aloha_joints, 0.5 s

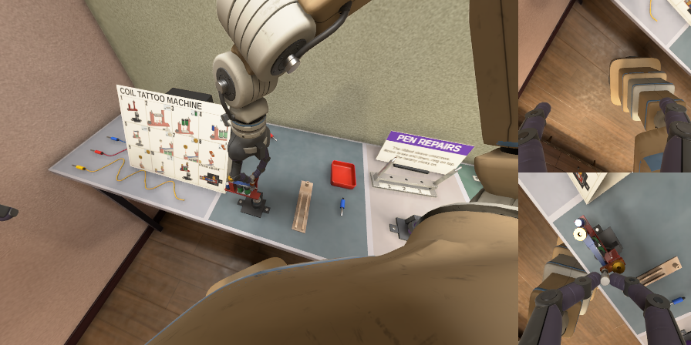R joints 139 4 -125 115 -44 31 -85, 320 -104 1010, 0 0 -100, 25 -97 0, 7, tips 0 -12 146, 0 12 146. L joints 163 38 -124 119 -82 54 -113, 283 300 1165, 0 0 -100, 0 -100 0, 126, tips 0 75 146, 0 -74 147. Torso joints 497. Base. Camera 89 -27 1357, 55 -23 -81, -38 -92 0
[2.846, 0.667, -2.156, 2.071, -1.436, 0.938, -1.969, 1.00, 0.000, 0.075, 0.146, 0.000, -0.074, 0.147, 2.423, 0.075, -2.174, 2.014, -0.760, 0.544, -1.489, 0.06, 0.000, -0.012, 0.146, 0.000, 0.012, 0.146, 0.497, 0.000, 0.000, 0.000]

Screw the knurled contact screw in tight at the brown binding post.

[2.844, 0.665, -2.157, 2.069, -1.436, 0.937, -1.970, 1.00, 0.000, 0.075, 0.146, 0.000, -0.074, 0.147, 2.350, 0.113, -2.080, 2.000, -0.889, 0.526, -0.412, 0.00, 0.000, 0.004, 0.139, 0.000, -0.011, 0.135, 0.497, 0.000, 0.000, 0.000]
